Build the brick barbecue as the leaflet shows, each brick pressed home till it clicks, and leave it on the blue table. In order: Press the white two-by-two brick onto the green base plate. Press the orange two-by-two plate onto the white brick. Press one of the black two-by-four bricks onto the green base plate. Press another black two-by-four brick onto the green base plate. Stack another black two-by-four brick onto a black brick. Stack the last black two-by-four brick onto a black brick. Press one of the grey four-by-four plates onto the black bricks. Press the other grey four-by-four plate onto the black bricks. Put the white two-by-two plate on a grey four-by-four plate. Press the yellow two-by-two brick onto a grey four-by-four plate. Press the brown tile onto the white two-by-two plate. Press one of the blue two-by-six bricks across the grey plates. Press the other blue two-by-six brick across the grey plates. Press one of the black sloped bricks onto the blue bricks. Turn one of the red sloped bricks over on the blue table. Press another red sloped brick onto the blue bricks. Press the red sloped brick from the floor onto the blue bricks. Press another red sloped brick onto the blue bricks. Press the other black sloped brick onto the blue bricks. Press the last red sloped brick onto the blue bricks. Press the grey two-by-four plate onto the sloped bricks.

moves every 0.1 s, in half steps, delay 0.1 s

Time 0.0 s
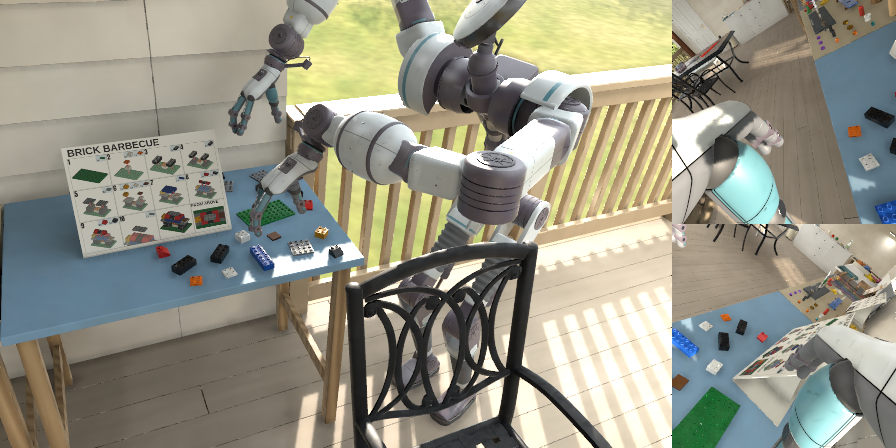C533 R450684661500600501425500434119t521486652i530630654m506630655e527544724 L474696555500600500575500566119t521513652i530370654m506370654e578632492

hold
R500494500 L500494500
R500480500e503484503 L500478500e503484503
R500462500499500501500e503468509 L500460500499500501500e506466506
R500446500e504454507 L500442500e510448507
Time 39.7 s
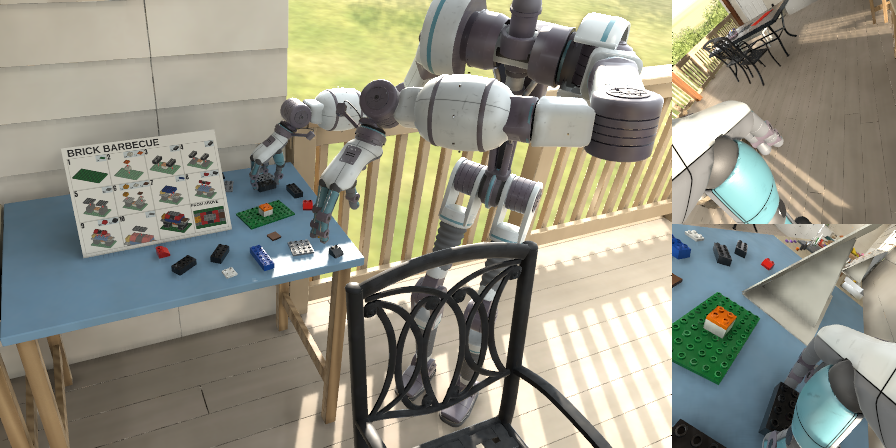C533 R454746682498600500417499445036t521519653i521597654m509555584e576692750 L508667514500600500554500584119t521513652i530370654m506370654e630598495

R499474501
R500486500
Rm500501498
hold
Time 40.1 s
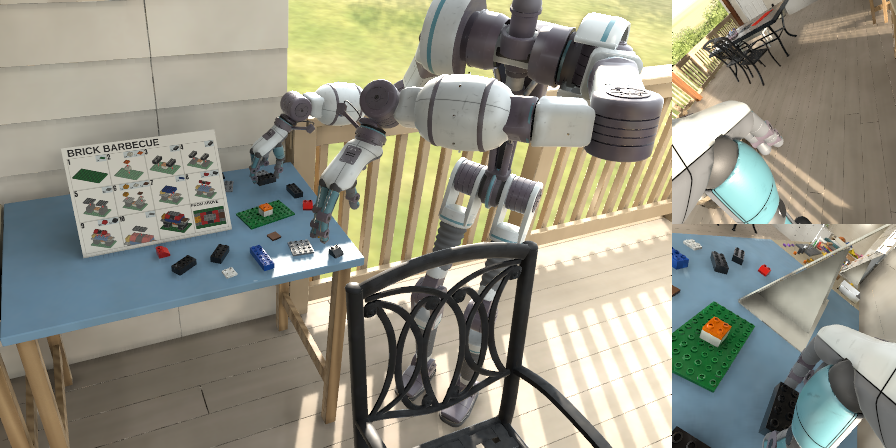C533 R454741682498600500417499445036t521519653i521597654m509555580e575691751 L508667514500600500554500584119t521513652i530370654m506370654e630598495

hold
R498496480500518500500
R495490460500538500500
R493488443500552500500
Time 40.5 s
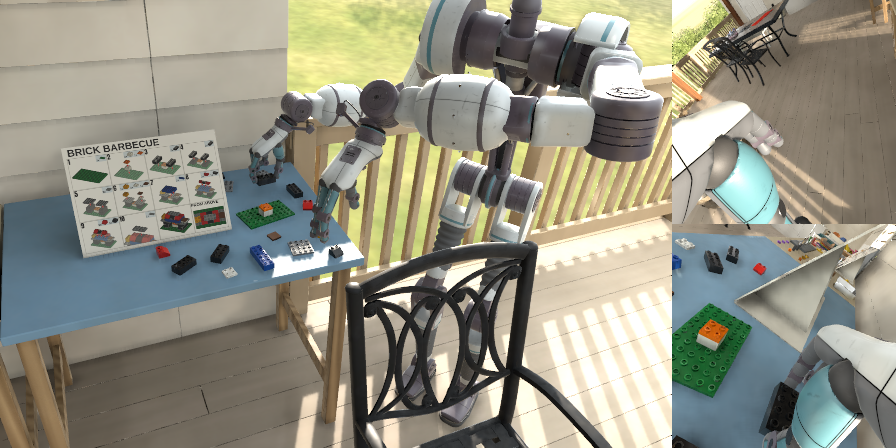C533 R454741680499600500412499452036t521519653i521597654m509556578e575692750 L508667515500600500554500584119t521513652i530370654m506370654e630598494

R493486438501556499500
R491486436501560499500
R491486436503560500500
R491488436503560500500e477566375
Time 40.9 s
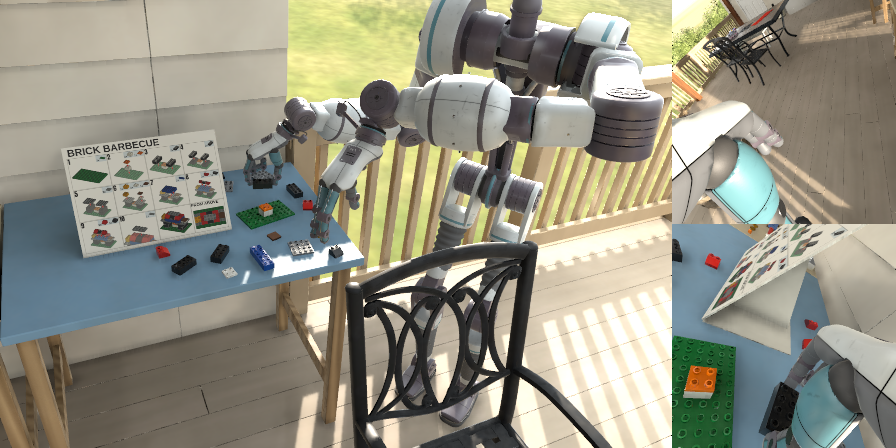C533 R452738668500600500401500489036t521519653i521597654m509556578e576709729 L508667514500600500554500584119t521513652i530370654m506370654e630598494

R491490433503560500500e459546400
R490492435503560500500e452538402
R490498435503560500500e444528413
R490498432501560499500e438522413
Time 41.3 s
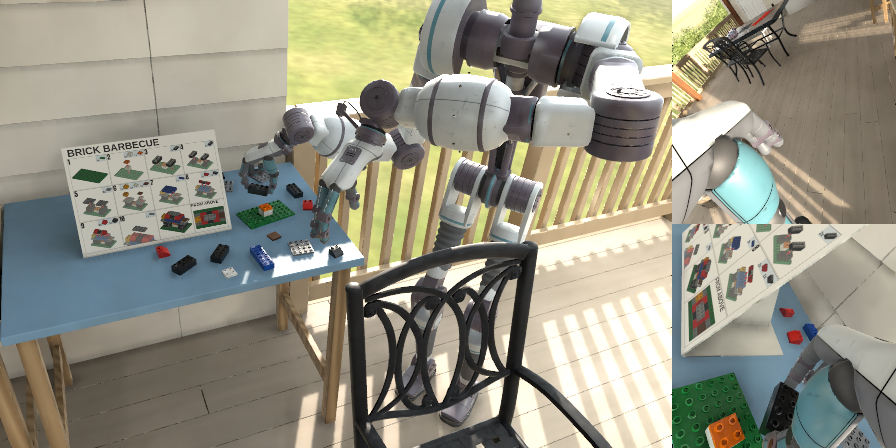C533 R451737655500600501405499530036t521519653i521597654m509556578e569719707 L508667514500600500554500584119t521513652i530370654m506370654e630598495

R490500435503560500500e442520400
R491504436501560499500e453520379
R493510438501558499500e461516376
R494520448503546500500
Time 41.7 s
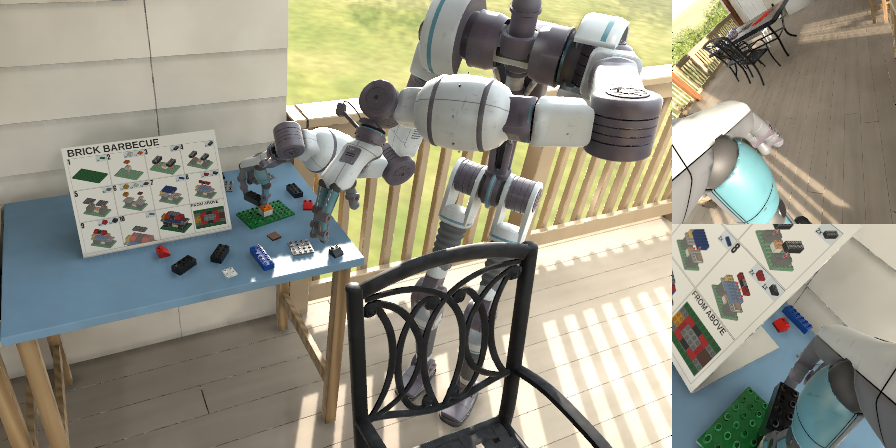C533 R449737642500600501425499567036t521519653i521597654m509556578e559724687 L508667514500600500554500584119t521513652i530370654m506370654e630598495

R496534465503532500500
R497540483501516499500
R497534494
R500530500
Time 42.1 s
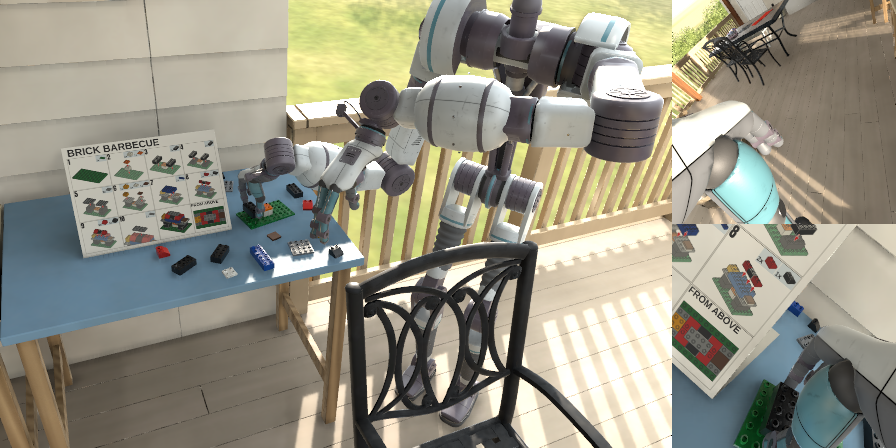C533 R448744636500600502440499580036t521519653i521597654m509556578e557725671 L508667514500600500554500584119t521513652i530370654m506370654e630598495

R503524500
R500514500
hold
hold
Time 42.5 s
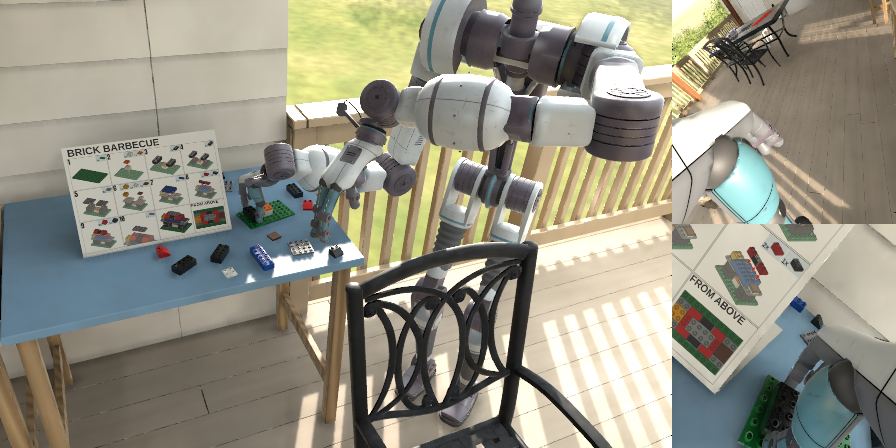C533 R448747636500600502440498580036t521519653i521596654m509556578e558726671 L508666514500600500554500584119t521513652i530370654m506370654e630597495

hold
Rt502519497i503481497
Rt501507500i501493500
Rt501500500i500501500
Rt500499500
hold
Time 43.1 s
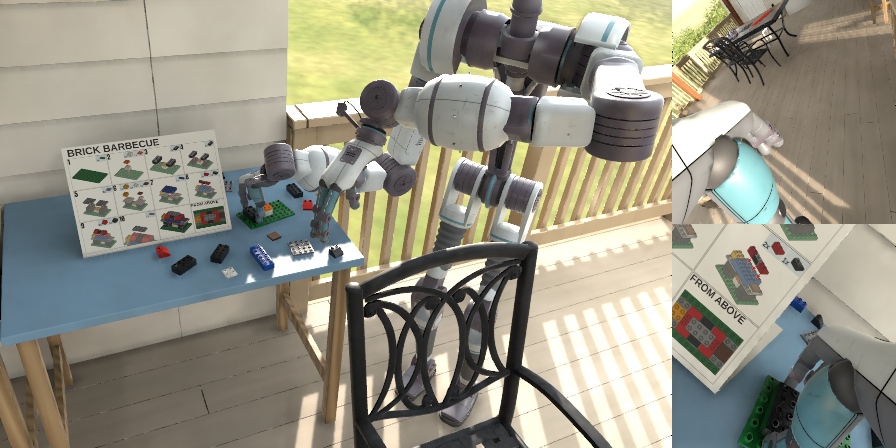C533 R448747636500600502440498580039t521517653i521598654m509556578e558726671 L508667514500600500554500584119t521513652i530370654m506370654e630598495

Rt500499500i500501500
Rt500497500i500502500
Rt500494500i500506500m500499504
Rt500496500i500505500m500500507
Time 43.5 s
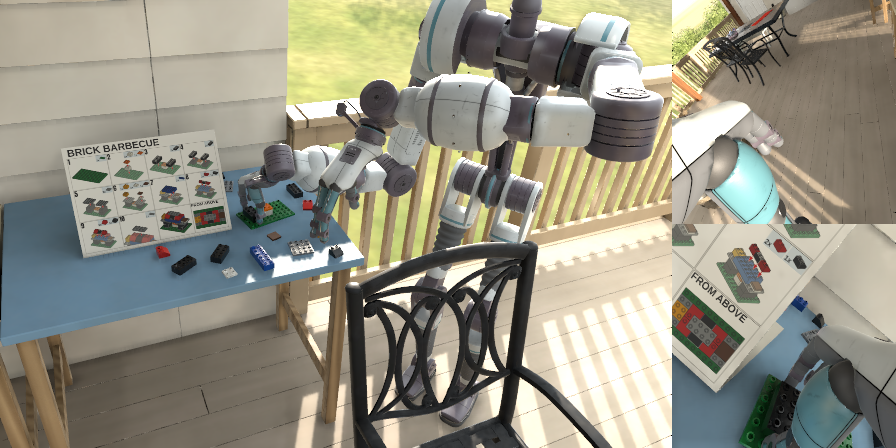C533 R448748636500600502440499580042t522515653i521600654m509555579e558726671 L508667514500600500554500584119t521513652i530370654m506370654e630598495

Ri500502500m500501509
R500496500m500500508
R500484500m500499506
R500470500m500499504
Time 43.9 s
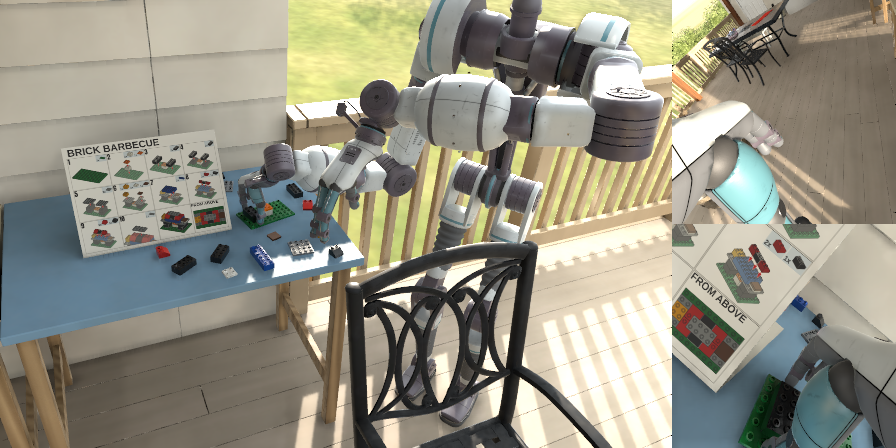C533 R448747636500600502440499580047t521512653i521604654m509555589e558726671 L508667514500600500554500584119t521513652i530370654m506370654e630598495

R500464500m500500503
R500468500e484496501
R500482500e489498503
R500494500e494500503
